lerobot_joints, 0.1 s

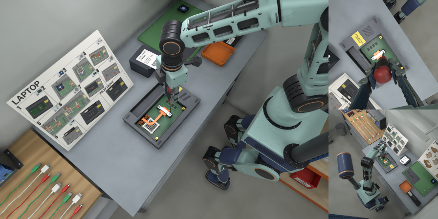R joints -41 15 -10 105 3 62 142, 404 238 201, -1 0 -100, -92 38 0, 31. Torso joints 355. Base. Camera 179 574 884, 27 -36 -89, -79 -61 0
{"j1.pos": -41.2, "j2.pos": 14.5, "j3.pos": -10.2, "j4.pos": 104.6, "j5.pos": 2.9, "j6.pos": 61.5, "j7.pos": 142.3, "grip.pos": 23, "t1.pos": 355.2, "forward.pos": 0.0, "left.pos": 0.0, "turn_left.pos": 0.0}

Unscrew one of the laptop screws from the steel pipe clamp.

{"j1.pos": -41.2, "j2.pos": 15.0, "j3.pos": -10.1, "j4.pos": 104.8, "j5.pos": 2.9, "j6.pos": 60.9, "j7.pos": 142.3, "grip.pos": 0, "t1.pos": 355.3, "forward.pos": 0.0, "left.pos": 0.2, "turn_left.pos": 0.0}
